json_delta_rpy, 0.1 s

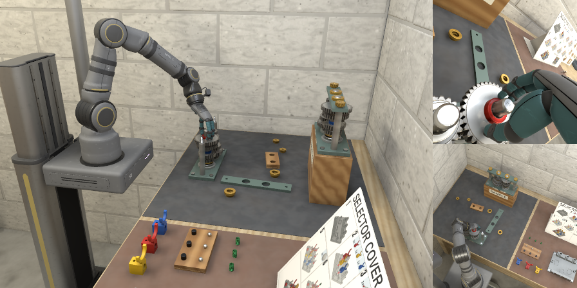R 390 162 964, -1 0 -100, 67 -74 -1, 39, tips 12 13 105, 20 65 106, 5 65 105. Base. Camera 669 -1031 1478, -18 89 -41, 98 20 0

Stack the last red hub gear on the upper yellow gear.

{"arm": {"grip": 0.56, "thumb": {"thumb_x": -0.1, "thumb_y": 1.5, "thumb_z": 0.1}, "index": {"index_x": 1.0, "index_y": -2.4, "index_z": 0.8}, "middle": {"middle_x": 0.0, "middle_y": -1.2, "middle_z": -0.2}}}
